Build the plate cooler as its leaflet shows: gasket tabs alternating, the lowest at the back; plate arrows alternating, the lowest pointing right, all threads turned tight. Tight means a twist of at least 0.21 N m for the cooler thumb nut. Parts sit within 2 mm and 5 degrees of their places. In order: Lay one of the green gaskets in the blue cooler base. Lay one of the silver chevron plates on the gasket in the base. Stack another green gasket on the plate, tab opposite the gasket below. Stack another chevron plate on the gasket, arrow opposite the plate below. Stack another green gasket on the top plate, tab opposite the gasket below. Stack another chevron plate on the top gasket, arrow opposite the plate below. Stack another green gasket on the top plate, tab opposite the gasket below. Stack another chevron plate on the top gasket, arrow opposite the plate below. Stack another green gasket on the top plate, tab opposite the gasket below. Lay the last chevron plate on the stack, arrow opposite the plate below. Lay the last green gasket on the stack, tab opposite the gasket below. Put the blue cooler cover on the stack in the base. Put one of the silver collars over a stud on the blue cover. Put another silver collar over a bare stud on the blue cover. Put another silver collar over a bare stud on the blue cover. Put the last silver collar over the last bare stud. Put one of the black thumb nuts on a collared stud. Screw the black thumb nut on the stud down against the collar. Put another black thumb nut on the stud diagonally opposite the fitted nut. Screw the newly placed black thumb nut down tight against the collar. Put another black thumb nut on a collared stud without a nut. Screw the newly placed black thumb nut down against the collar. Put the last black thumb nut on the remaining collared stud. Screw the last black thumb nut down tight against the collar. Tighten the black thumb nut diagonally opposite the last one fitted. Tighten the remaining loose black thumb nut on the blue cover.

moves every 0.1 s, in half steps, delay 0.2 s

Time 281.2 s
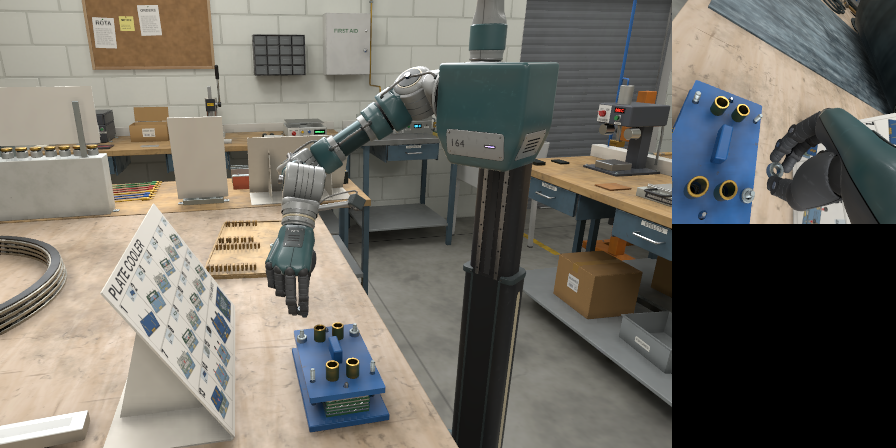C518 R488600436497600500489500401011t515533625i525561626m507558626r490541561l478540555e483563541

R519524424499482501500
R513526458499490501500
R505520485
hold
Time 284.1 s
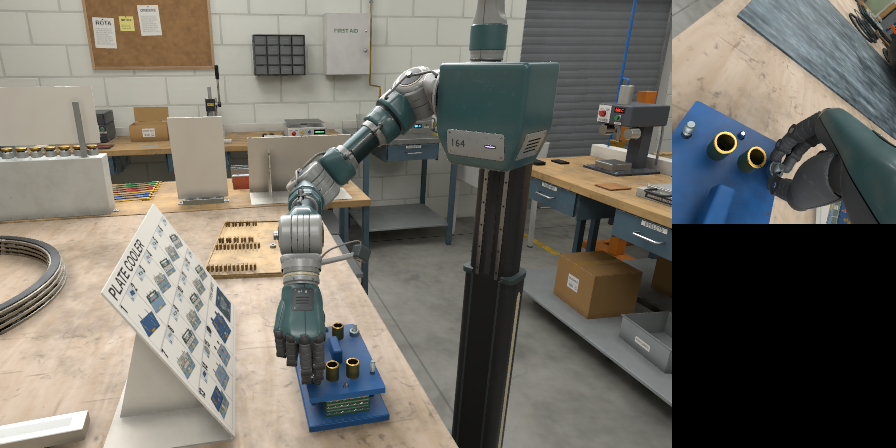C518 R492616414497600499507500400011t516534625i525561626m507558626r490541561l478540555e490567520

Rt501503499i499498499m500498499
Rt500501500i500499500m500499500
Rt500499500i500501500m500501500
Rt500498500i500502500m500502500
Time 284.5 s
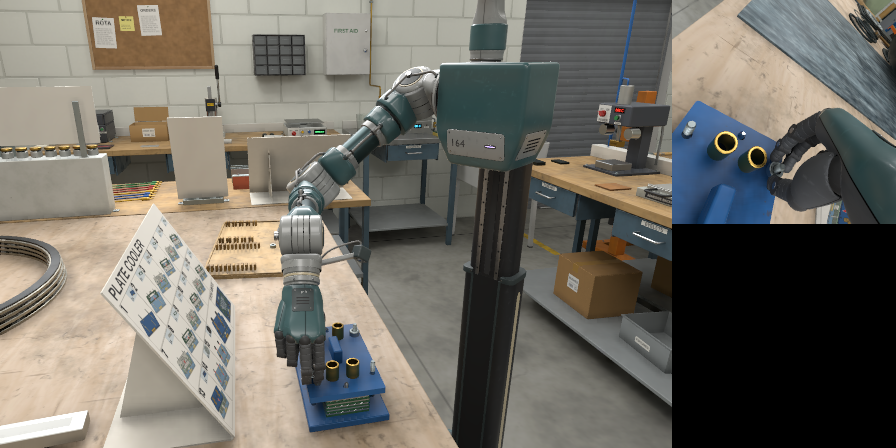C518 R492616414496600499507500400011t516533625i524561626m507558626r490541561l478540555e490567520

Rt500498500i500502500m500503500
R503500500t500497500i500503500m500503500
Rt500494500i500505500m500508500r500500502l500500502
Rt500496499i499503499l501499502
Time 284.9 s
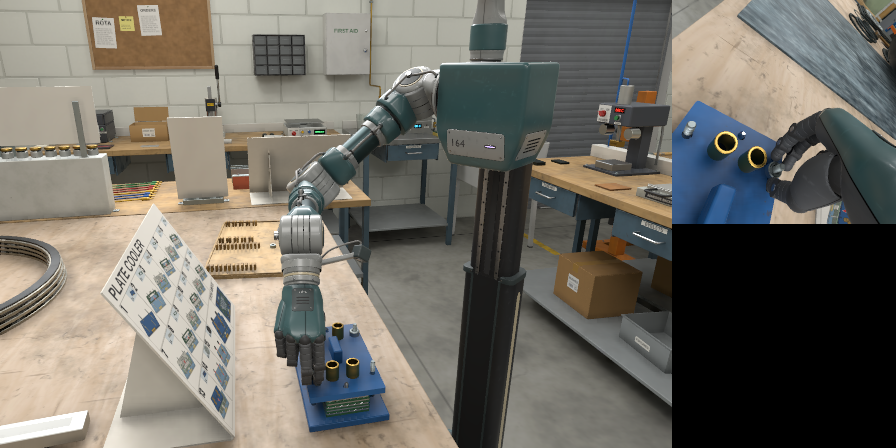C518 R492616414497600499507500400016t516531625i525563626m507560626r490541561l478540555e490567520

Rm500504499l501499503
Rr500500502
R503478503r500500502l500500502
R503444509r500500502
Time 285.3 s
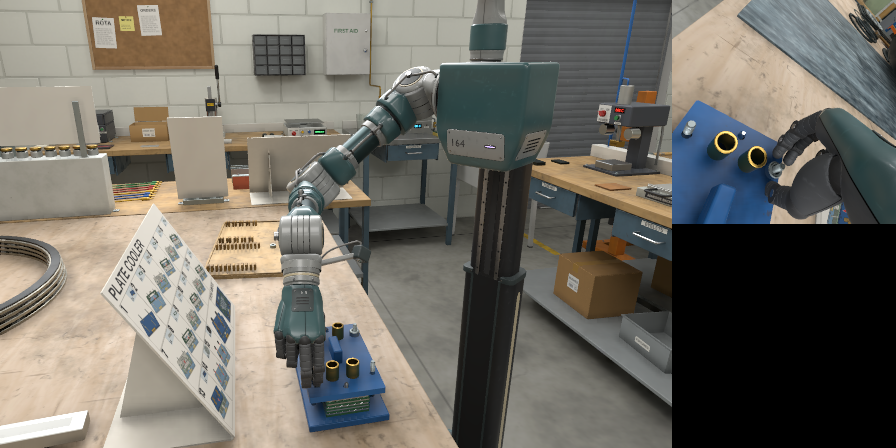C518 R492616414497600499507500400025t516527624i524567625m507567625r490541563l479539557e491567520

R495430530500504500500t499499500i500501500m500501500l500500501
R488446563500506500500r500499501
R483470590501510499500
R481482603501512499500
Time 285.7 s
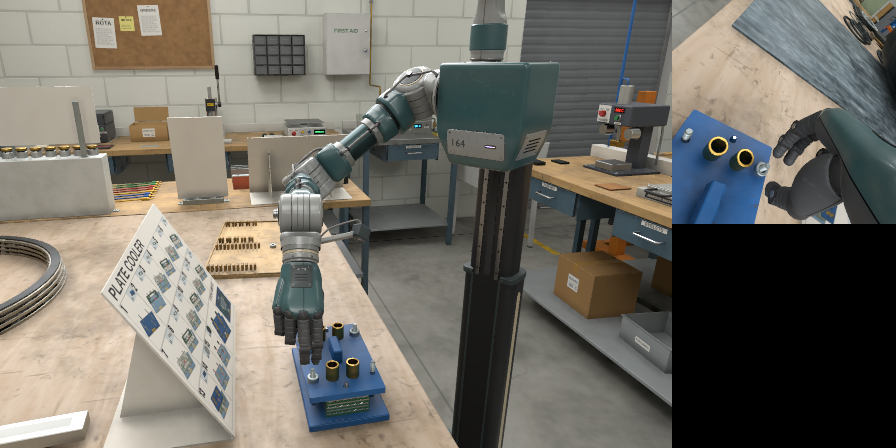C518 R491606418496600499505499400026t515526624i524567625m507567625r490541565l479539559e488564522

R481488606501512499500e480488604
R481492608500510500500e484482608
R481496608500510500500e488478610
R481502608501510499500
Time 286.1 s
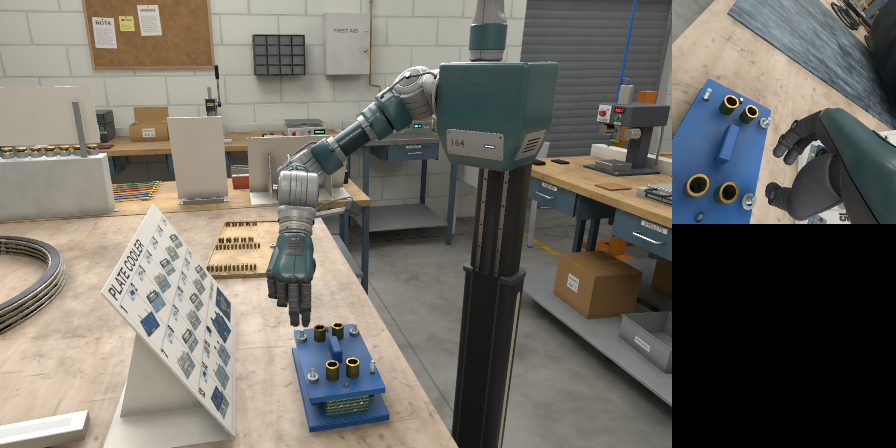C518 R487602439497600499497499400027t515526624i524568625m507568625r490540566l479539559e483563542

R480502607501510499500
R480504607501510499500
R481504606500510500500
R481506606500510500500
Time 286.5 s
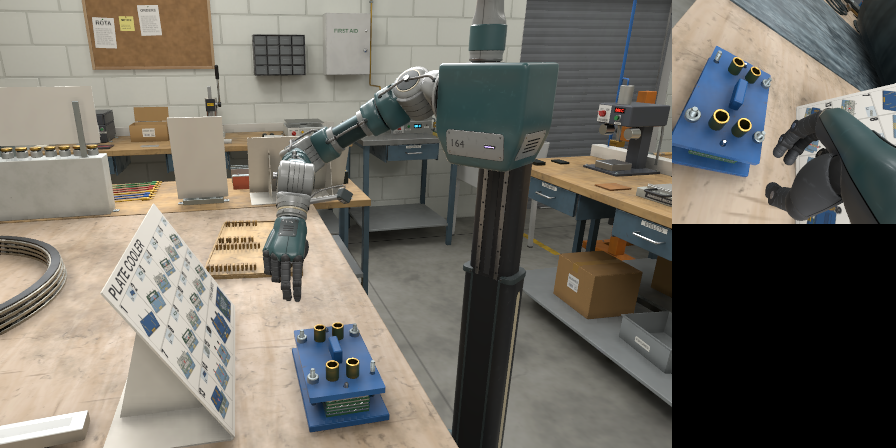C518 R482602462497600499490499401027t515526624i524568625m507568625r490540566l479539559e481558565

R480508607501510499500
R480510607501510499500
R481512606500510500500
R481512606500508500500
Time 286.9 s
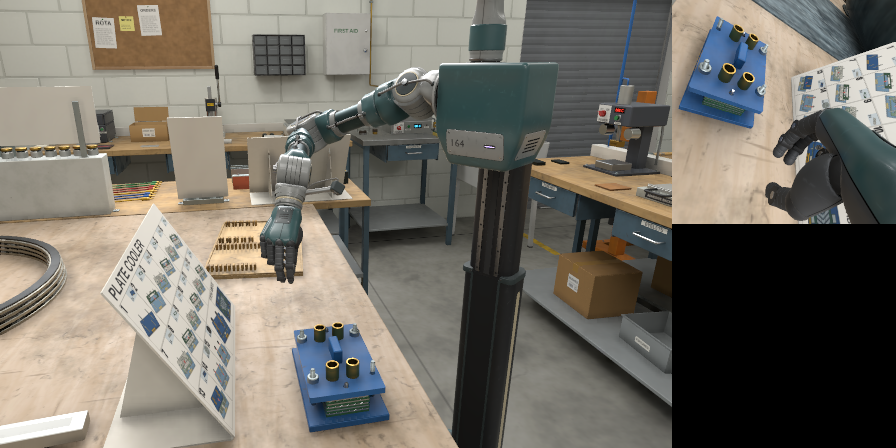C518 R478604484498600500483499402027t515526624i524568625m507568625r490540566l479539559e484546587

R480512607501508499500
R481512606501510499500
R480514604500510500500
R481516606500510500500
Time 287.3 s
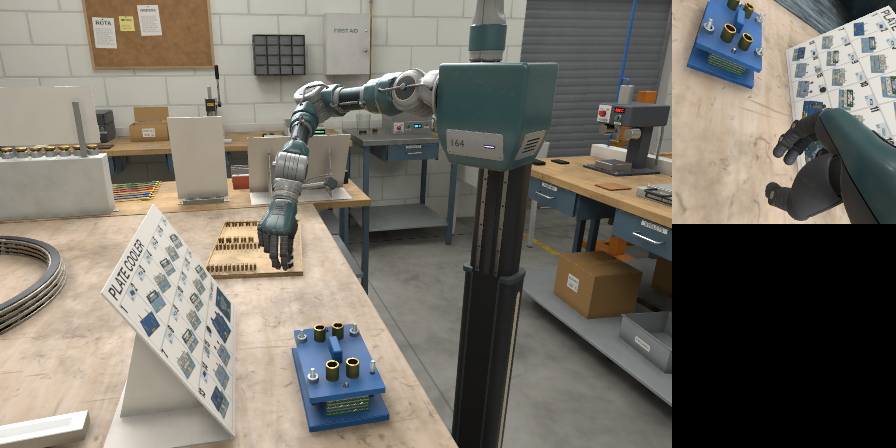C518 R473606507498600500476499403027t515526624i524568625m507568625r490540566l479539559e489525602

R481518606500510500500
R481518606500510500500
R482518607501510499500
R482518607503510500500
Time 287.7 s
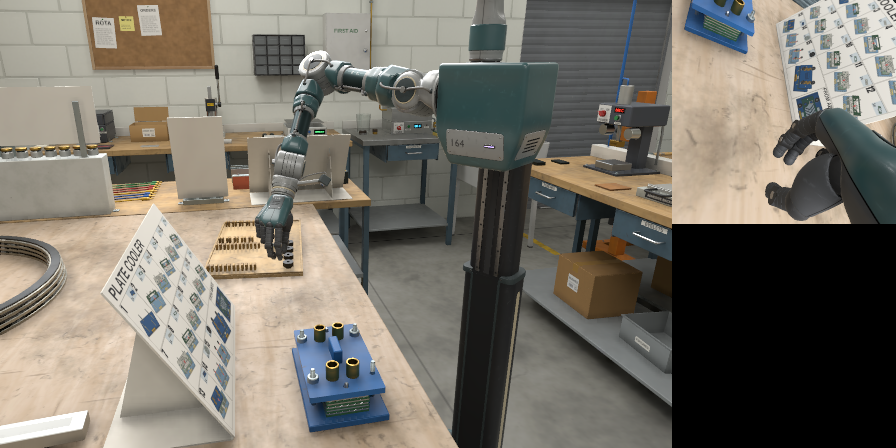C518 R468610529499600499469499405027t515526624i524568625m507568625r490540566l479539559e493505606

R484520606501510501500e494458479
R482520604500510500500e492474483
R481520606501510499500e491484484
R482518604501510499500e493494490
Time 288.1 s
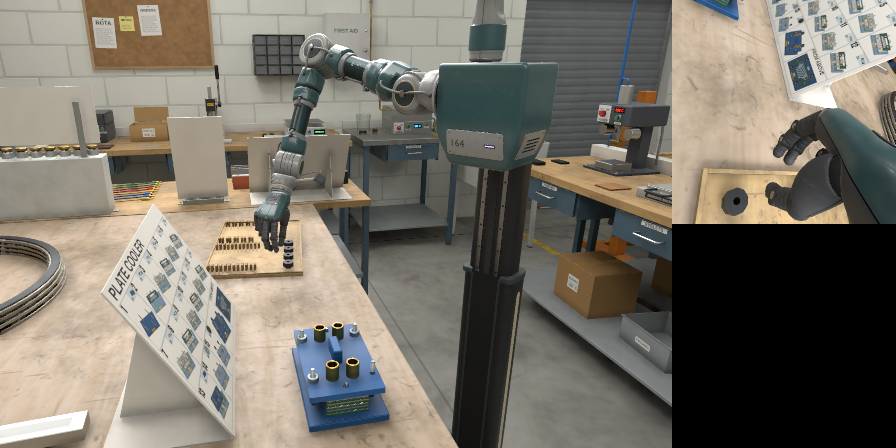C518 R464613551499600500462499407027t515526624i524568625m507568625r490540566l479539559e494494604

R482518607500512500500
R481518606500512500500
R481520606500512500500
R481520606501512499500
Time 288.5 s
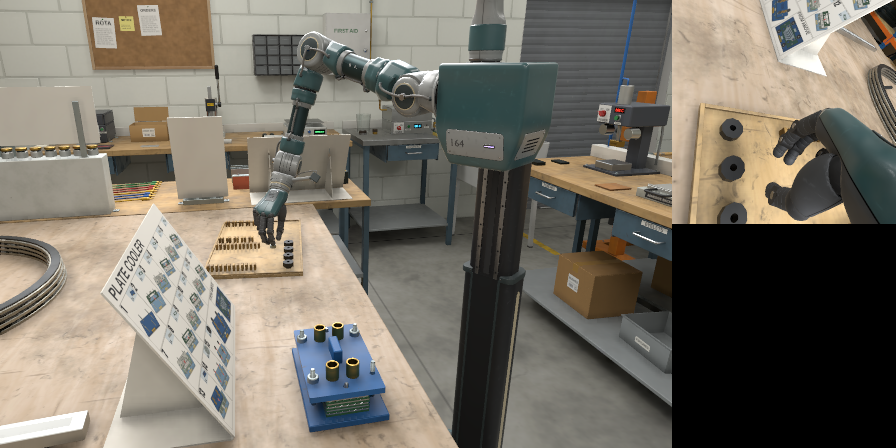C518 R459617573500600500455499411027t515526624i524568625m507568625r490540566l479539559e493491602

R487514583500510500500
R497506541
R501500507
R502498496
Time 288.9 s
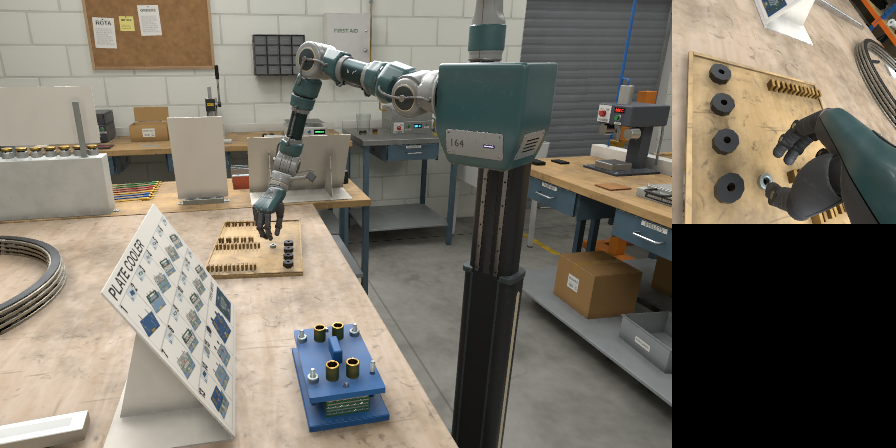C518 R456620592500600499449499414027t515526624i524568625m507568625r490540566l479539559e492496602

hold
R500510500
R500530503
R501540501
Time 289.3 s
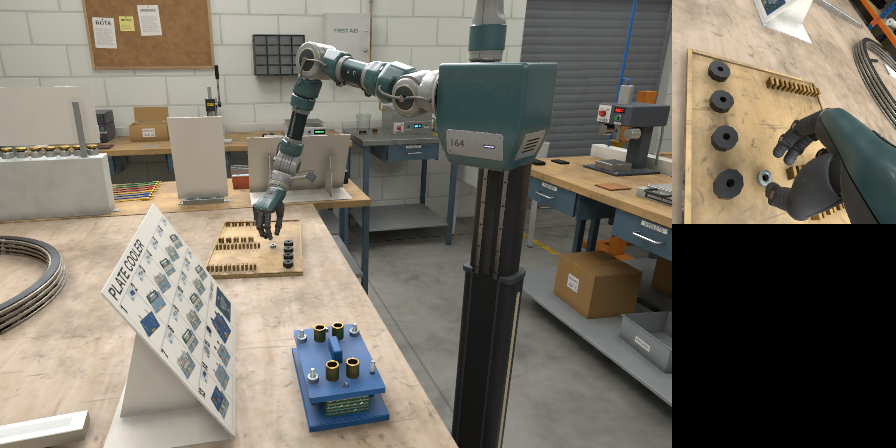C518 R455620592500600500449499414027t515526624i524568625m507568625r490540566l479539559e492497603

R503534500
R501520499
hold
R501500499
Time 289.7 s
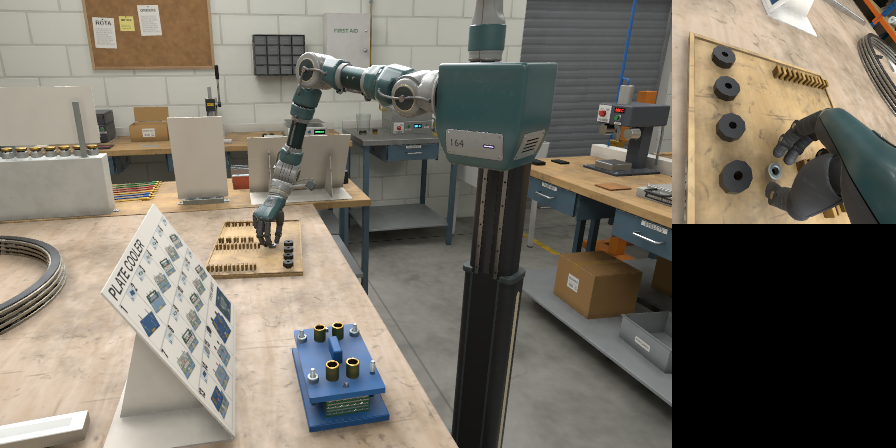C518 R455628593500600499449499414027t515526624i524568625m507568625r490540566l479539559e491503604

hold
Rt500505500i500496500m500496500
hold
Rm500496500
Rt500504500i500496500m500496500
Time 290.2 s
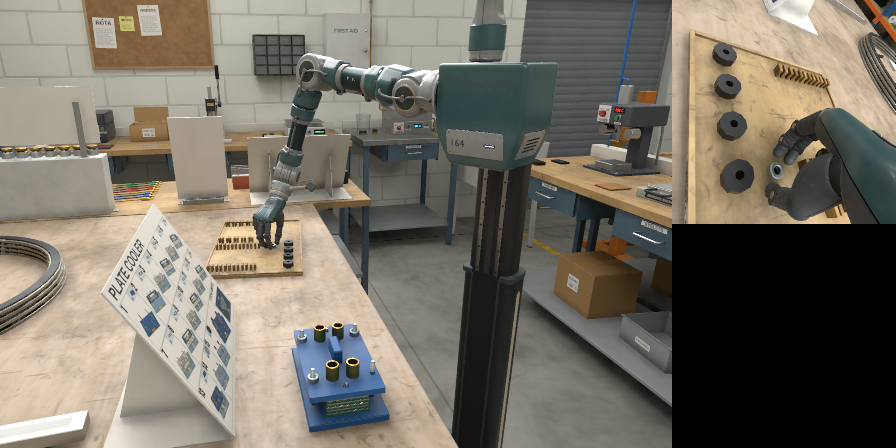C518 R455628593500600500449500414026t515526624i524567625m507567625r490540566l479539559e491504604

Rt500504500m500496500
Rt500504500i500496500m500496500
Rt500505500i500496500m500496500
Rt500503500i500500501m500496500
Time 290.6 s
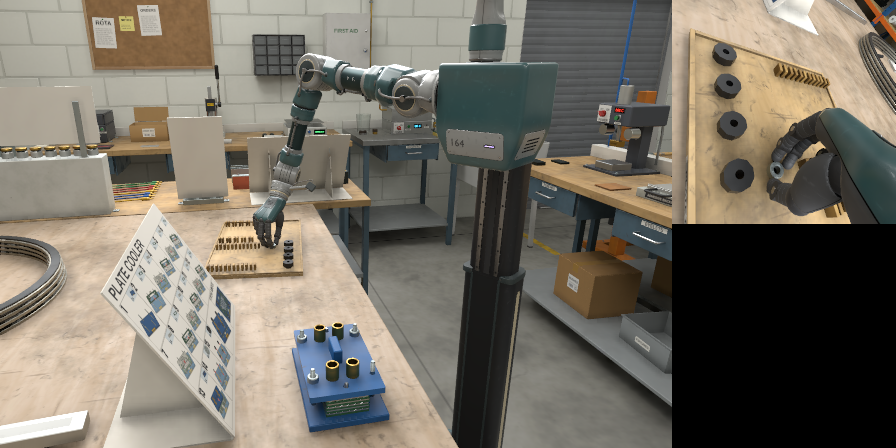C518 R455628593500600500449500414015t515531624i524562625m507561625r490540566l479539559e491504604

Rt500500499i500501500m500495500
Rt500505498i499498499m500499499
Rt501507498i499496499r500501498l500501498
Rr500500497
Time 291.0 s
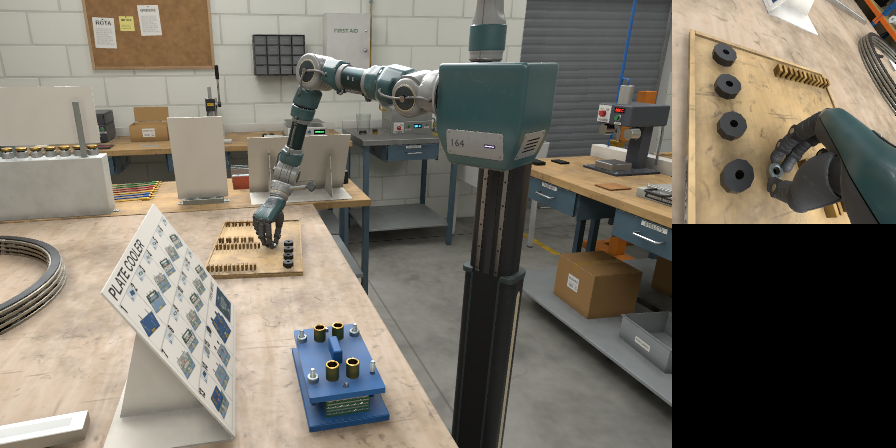C518 R455628593500600500449500414013t515532625i524561626m507557626r490540566l479539559e491504604

R504494499i500497499l501500497
R503486497m499498500r500500497l501500498
R501464499t500505499
R501438499
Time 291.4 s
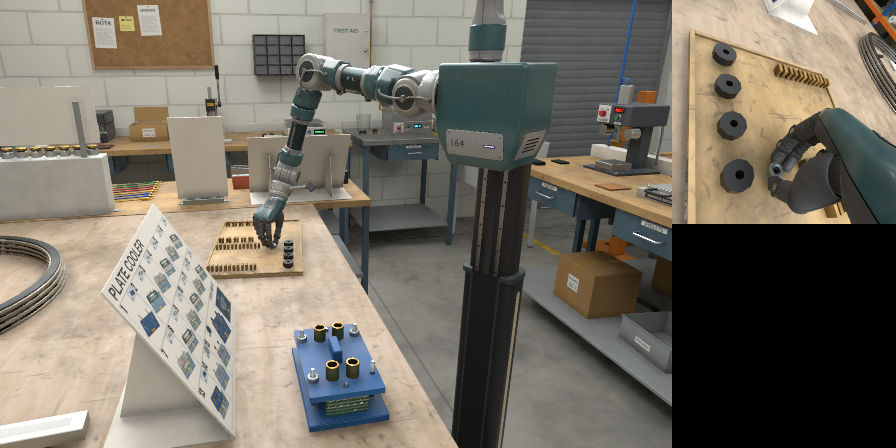C518 R455628593500600500449500414011t515533624i524561626m507558625r490540563l478540557e491504604

R504438499
R504464499
hold
hold
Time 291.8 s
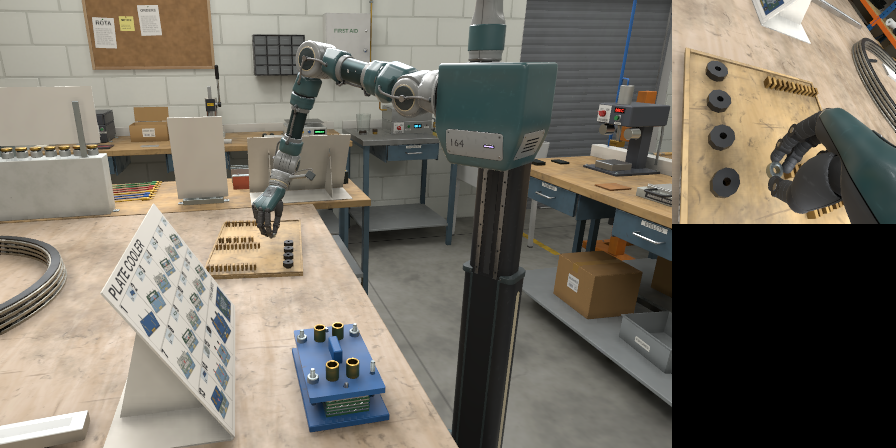C518 R455618593499600500449500414011t514533624i524561625m506558625r490540561l479540556e492495602

hold
hold
hold
R503498497
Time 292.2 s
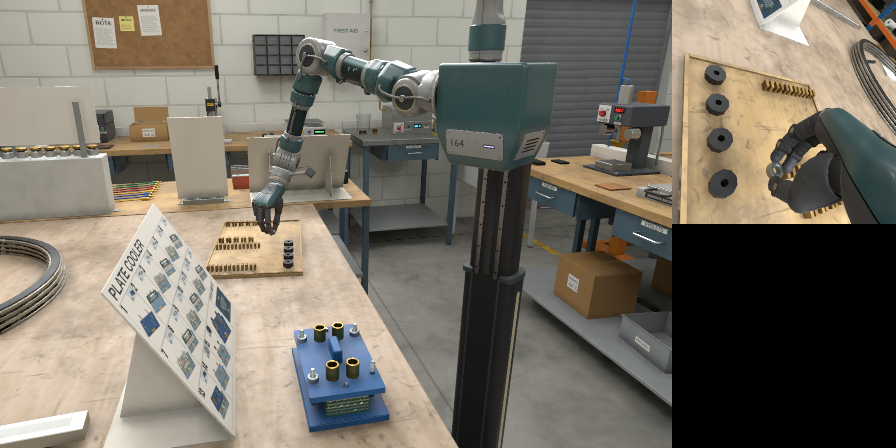C518 R455617593500600499448499414011t514533624i524561625m506558625r490540561l479540556e492494602

hold
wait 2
R517492457500492500500
R533484415501486499500t502504499i499496499r500501499l500501499
R540480391501482501500
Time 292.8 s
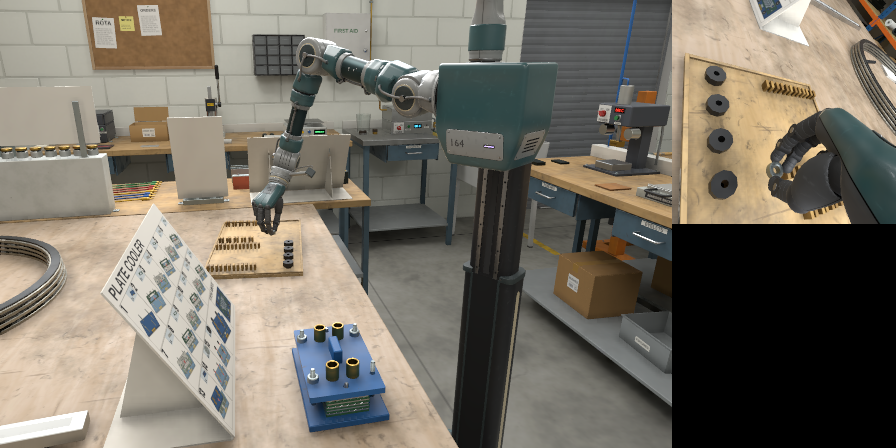C518 R455617592500600500449500414011t514533624i524561625m506558625r490540561l479540556e492494602

R540480391501482501500
R540482394500484500500
R540482397500484500500
R540482397500484500500
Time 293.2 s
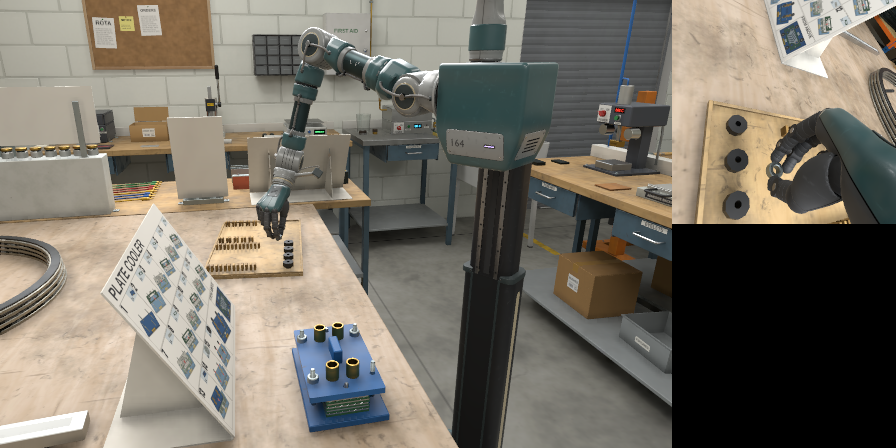C518 R463613571500600501460500408011t515533624i524561625m506557625r490541561l479541555e494488601

R540480394500486500500
R540480394500486500500
R542482395500486500500
R542484395500486500500
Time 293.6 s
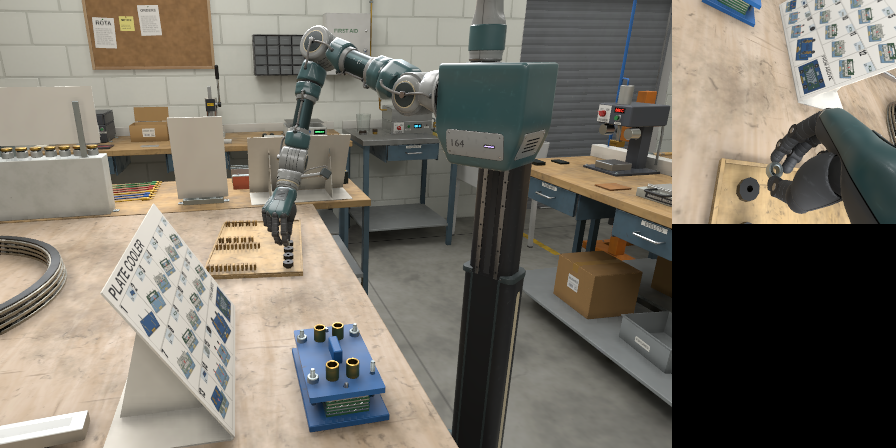C518 R470610549500600501470501405011t515533624i524561625m506557625r490541561l479541555e495488603

R542484395499486501500
R542484395499486501500
R544484395500486500500
R544484395499486499500
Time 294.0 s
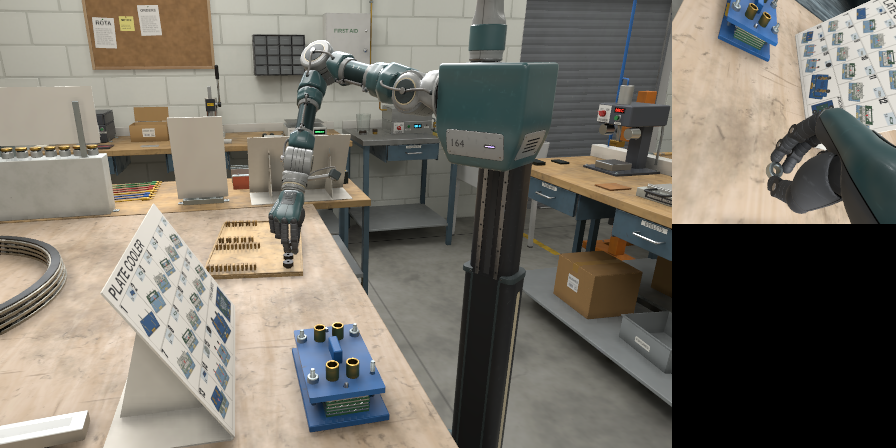C518 R478607527499600501480501402011t515533624i524561625m506557625r490541561l479541555e494498606

R542486395499486499500
R542486395500486500500t500505499
R542488395500486500500
R542488395499486501500
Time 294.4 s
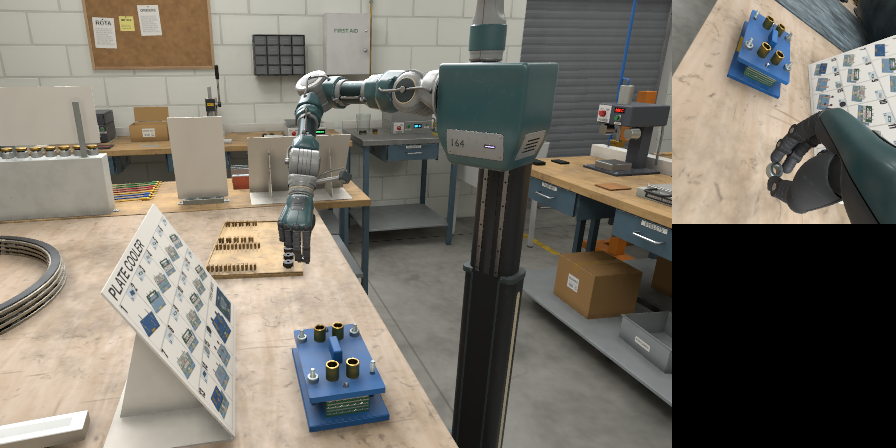C518 R486604505500600501490501400011t515533624i524561625m506557625r490541561l479541555e490518604

R539490395499486501500
R539490395500486500500e483598403
R542492395500486500500
R542494395501486501500
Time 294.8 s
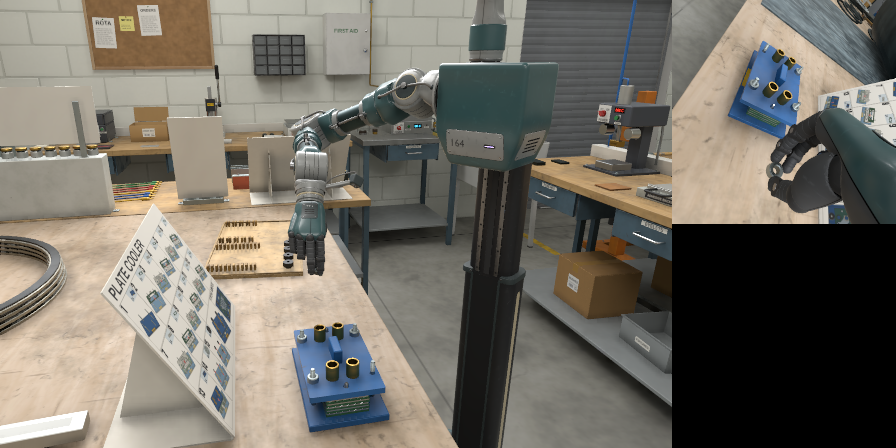C518 R493602483499600500500500400011t514533624i524561625m506557625r490541561l479541555e487546591

R542496395500484500500
R542496395499484501500
R542498395499486501500
R542500395500486500500
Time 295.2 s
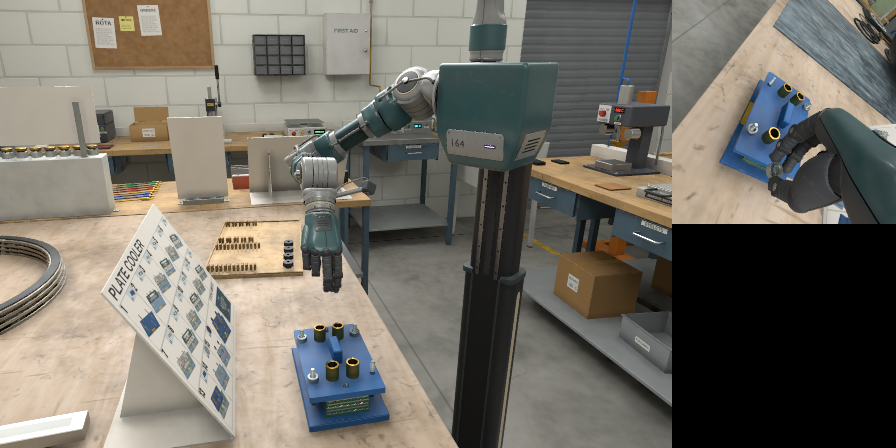C518 R501601461499600501512501401011t514533624i524561625m506557625r490541561l479541555e484562567

R540504397500484500500
R540508397499484501500
R540510397499484501500
R539512401499484501500
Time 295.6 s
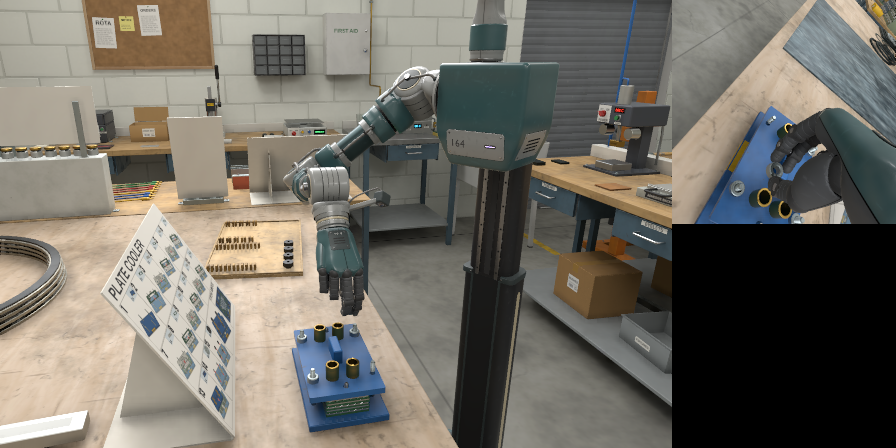C518 R510603437499600502524502403011t514533624i524561625m506557625r490541561l479541555e487569538

R535516412499486501500
R526522443499490501500
R514524474
R504516493
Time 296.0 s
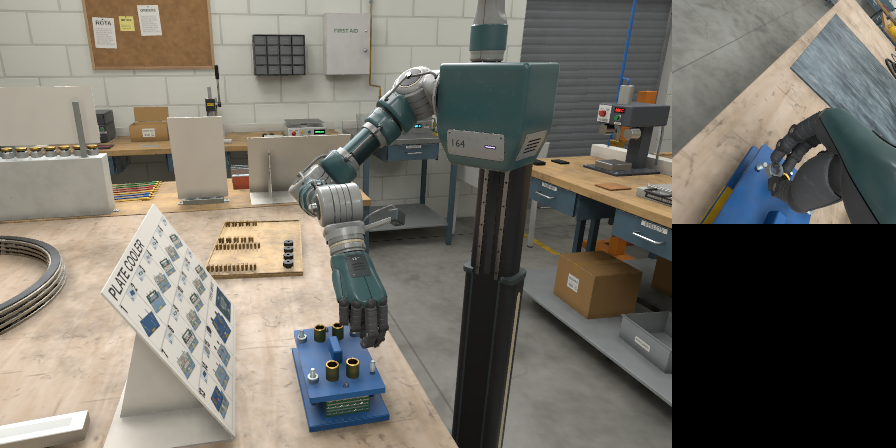C518 R516605420498600501533502406011t514533624i524561625m506557625r490541561l479541555e491569522

R501506501499500499500
hold
R503500500
hold
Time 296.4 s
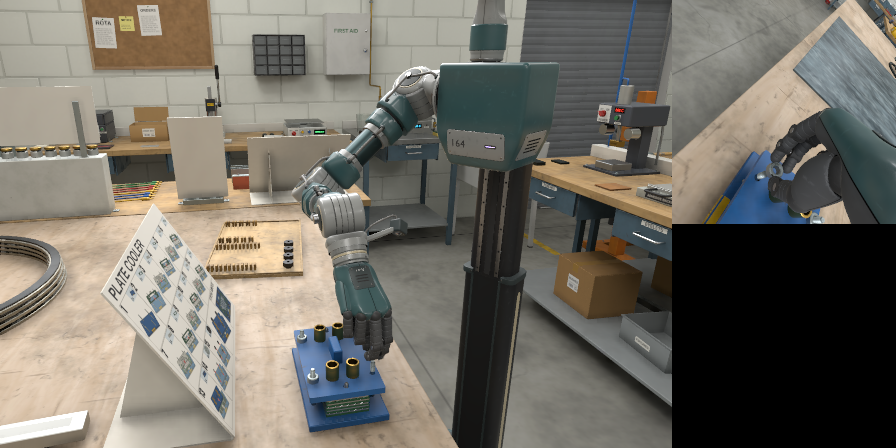C518 R516608418498600501534501406011t514533624i524561625m506557625r490541561l479541555e493570519

R504508502
R506516503
R506518503
R503512500
R503510500
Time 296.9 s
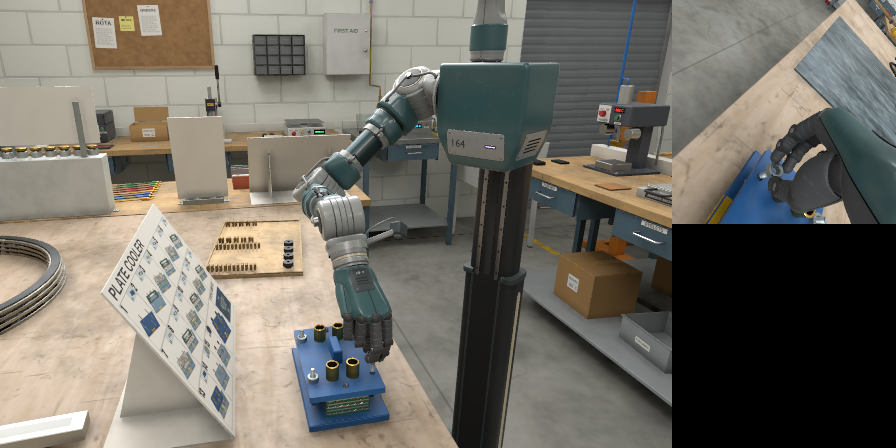C518 R517610418499600501534501406011t514533624i524561625m506557625r490541561l479541555e494570520

R503510500
hold
hold
hold
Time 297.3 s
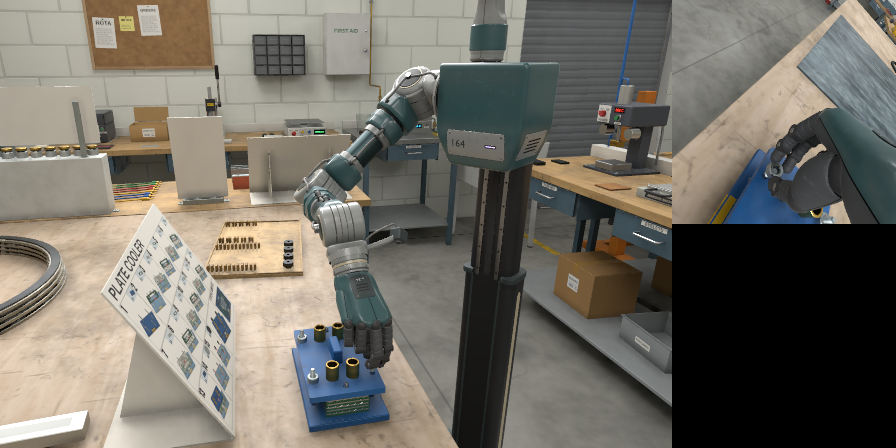C518 R517613418499600501534501406011t514533624i524561625m506557625r490541561l479541555e494571520

R503506500
R501516499501500501500
R501520499
R501518499
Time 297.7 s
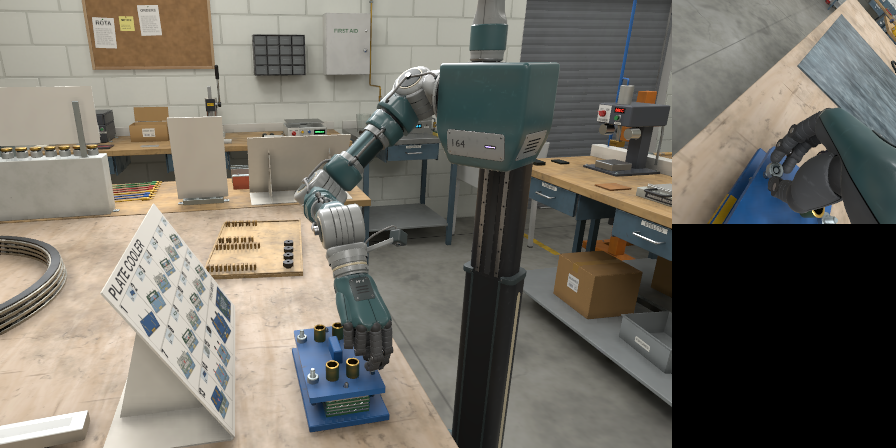C518 R517614418499600501534501406011t514533624i524561625m506557625r490541561l479541555e495571520

hold
R501504501
hold
hold
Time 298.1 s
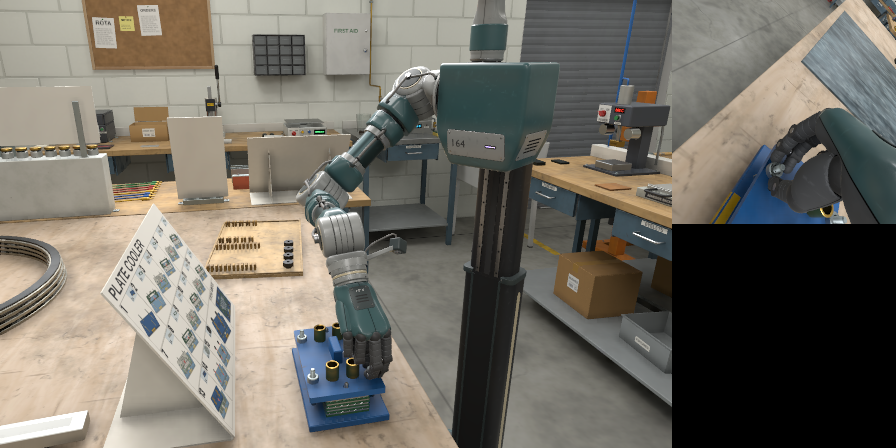C518 R517617418498600501534502406011t514533624i524561625m506557625r490541561l479541555e495572520

Rt501503499i499497499
Rt500501500i500499500m500500499
Rt500499500i500501500m500501500
Rt500499500i500501500m500502500
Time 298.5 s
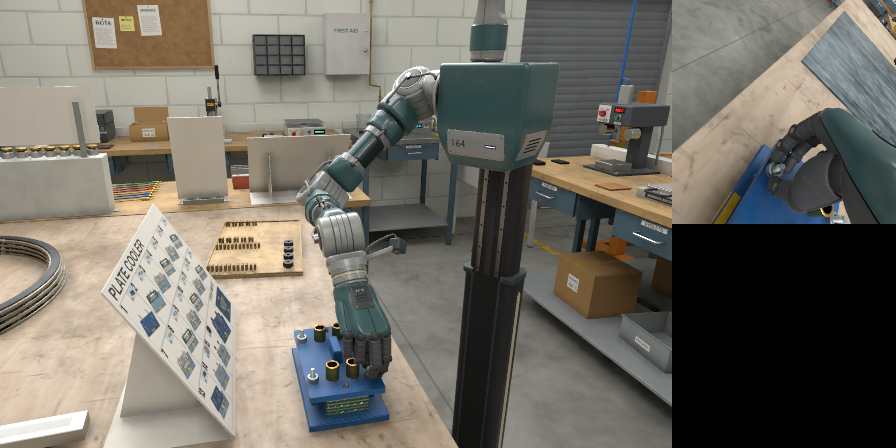C518 R516617418498600501534502406011t515533624i524561625m506557625r490541561l479541555e495572520

Rt500498500i500502500m500502501
Rt500497500i500503500m500503500
Rt500495500i500506500m500507500r500500501l500500501
Ri500504500m500507500r500500502l500500502
Rr500499503
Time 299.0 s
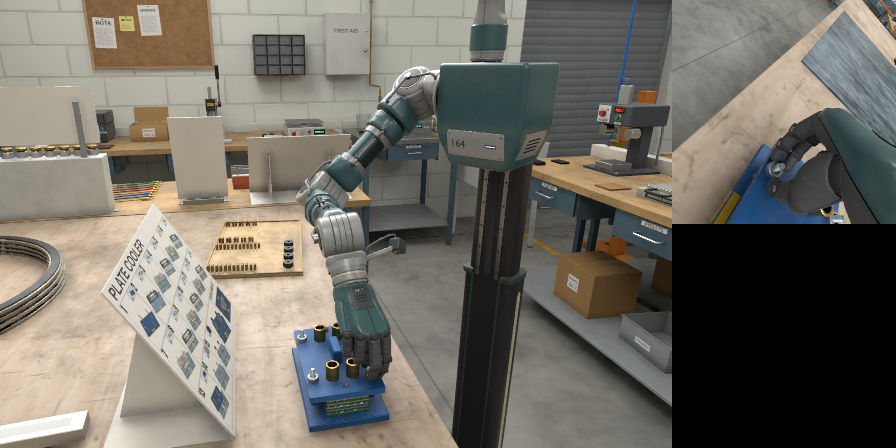C518 R516617418498600501534502406016t514530625i524563626m506560625r490541561l479541555e495572520

Rr500499503l500500502
R503494500t501500500r500499503
R501462504r500500502l500500501
R498432516500498500500t501498500i500502500m500502500
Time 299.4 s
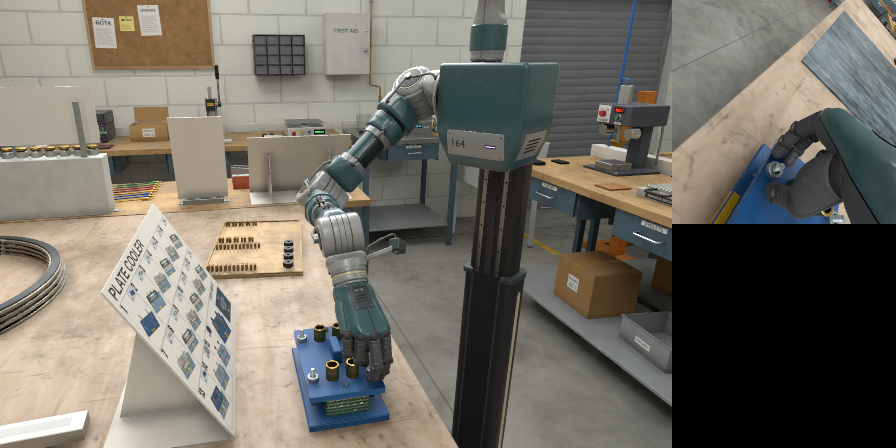C518 R516617418498600501534502406025t514527625i524567626m506566625r490540564l478541557e495572520

R489434543500496500500t500495500i500505500m500506500r500500501l500499501
R478456573500494500500t500495500
R472476592500492500500
R468486598500492500500l501500501
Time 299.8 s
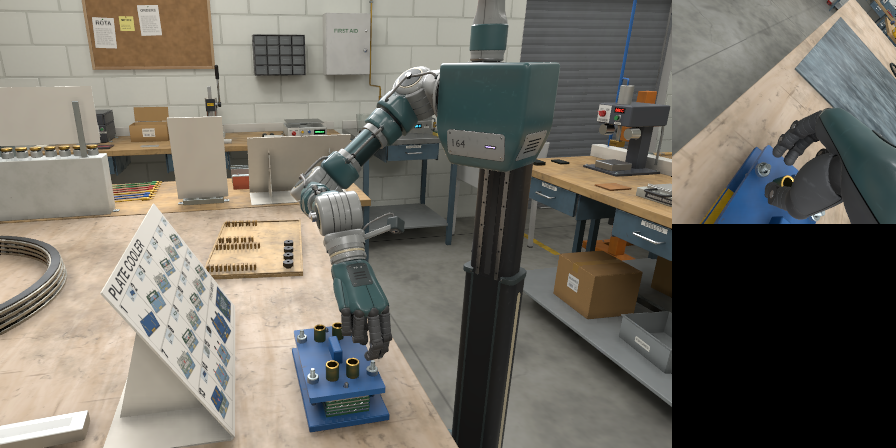C518 R515607422498600501535502406029t515525625i524569626m506569625r490540566l478540558e492569523

R468494601501492499500
R468496601500492500500l501499501
R467502602500492500500e481468606
R467504602500492500500
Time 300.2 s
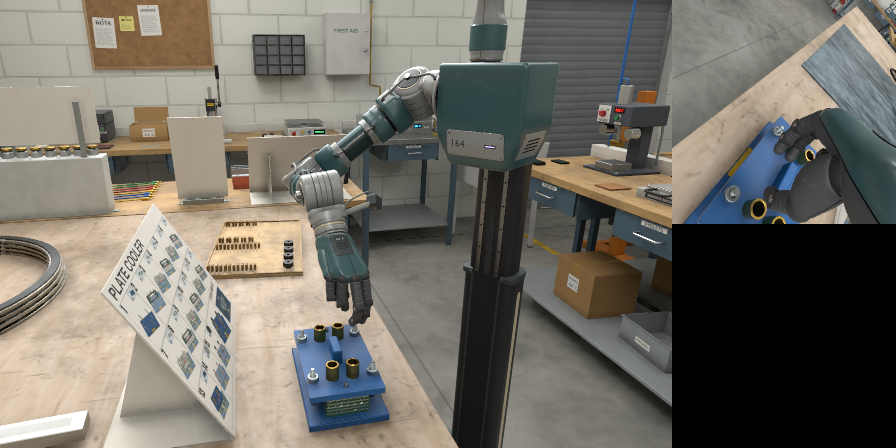C518 R508603442498600501540501408035t515522625i524572626m506572625r490540566l479540559e485567542

R466506601501492499500
R467510599501492499500
R468512598500492500500
R468514601501492501500
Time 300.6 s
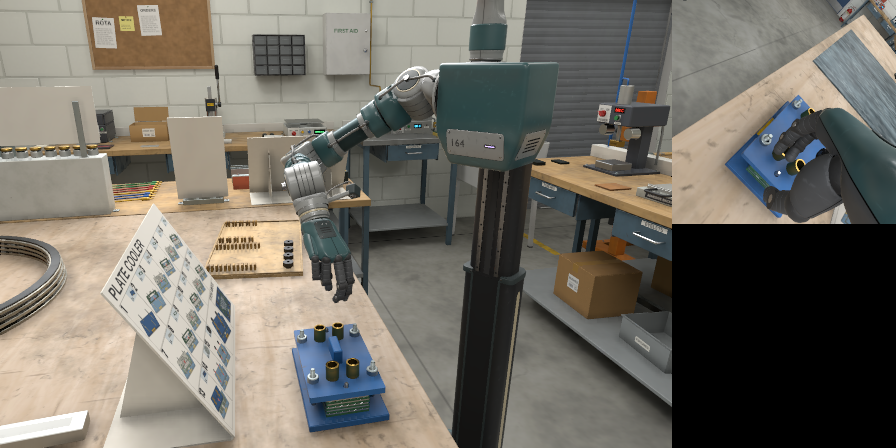C518 R501604463499600500545501411036t515522625i524572626m506572625r490540566l479539560e483560564

R468514601501492501500
R467516599500494500500
R467518599500494500500
R467520599501492501500
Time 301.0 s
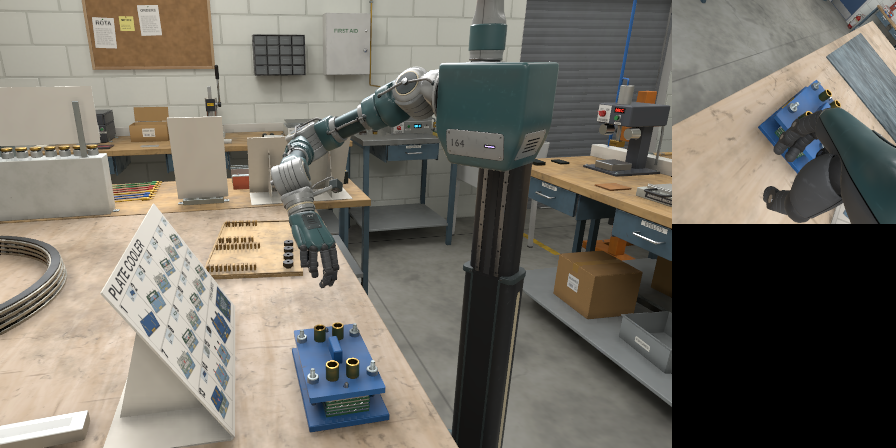C518 R494606484499600500550501414036t515521625i524572626m506572625r490540566l479539560e484549584

R467520599501492501500
R468520598501492499500
R468520598500492500500
R467522599500492500500
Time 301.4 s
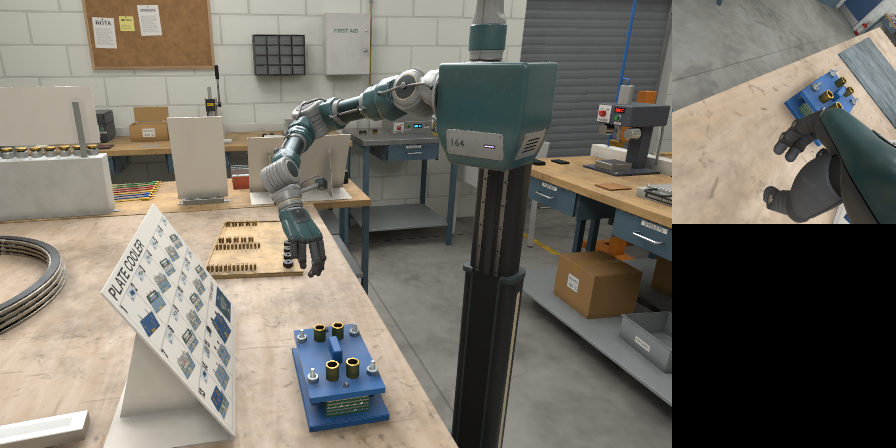C518 R487610505499600500555501416036t515521625i524572626m506572625r490540566l479539560e488534598

R467522599501492501500
R468522598501492501500
R468522598500492500500
R467524599500492500500
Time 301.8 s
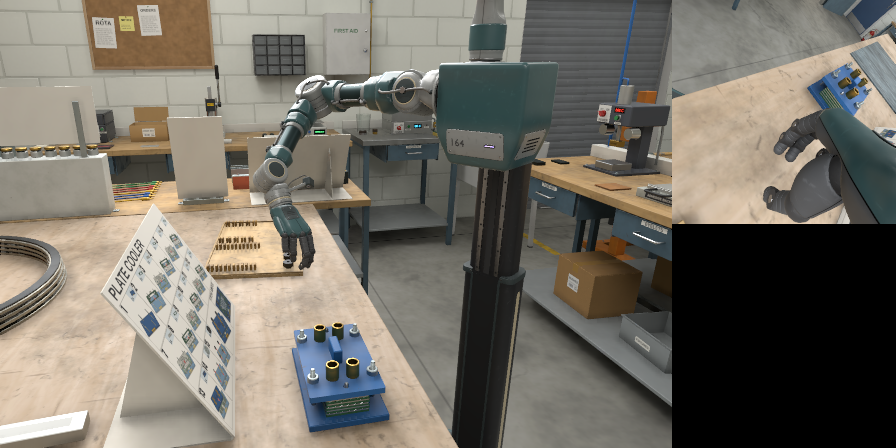C518 R480614526500600500559500420036t515521625i524572626m506572625r490540566l479539560e490520604

R468524601500492500500
R472520592501490501500
R484512559
hold
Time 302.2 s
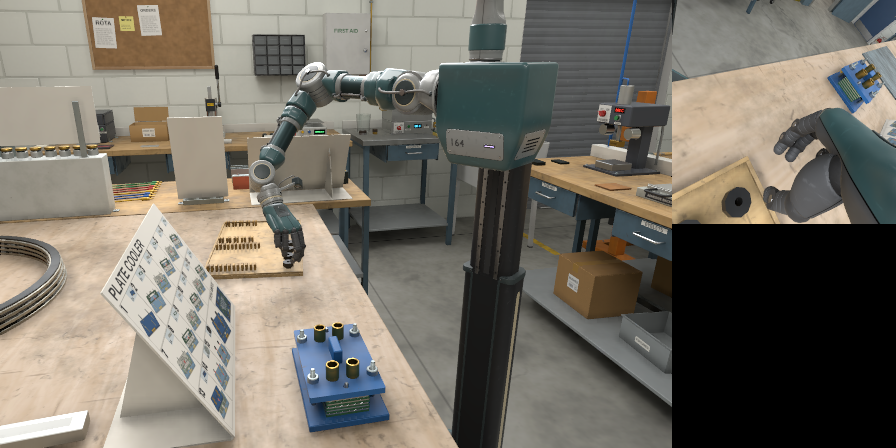C518 R472619547500600499563499423036t515521625i524572626m506572625r490540566l479539560e491512605

R503500500
hold
R503502500
R503514500
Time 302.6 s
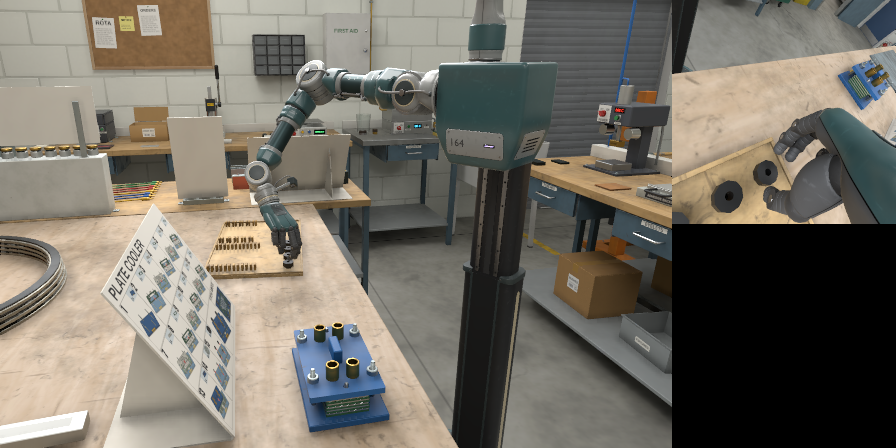C518 R470621554500600500566500425036t515521625i524572626m506572625r490540566l479539560e491511605

R504528502
R503532500
R503526500
R503512500500500500500
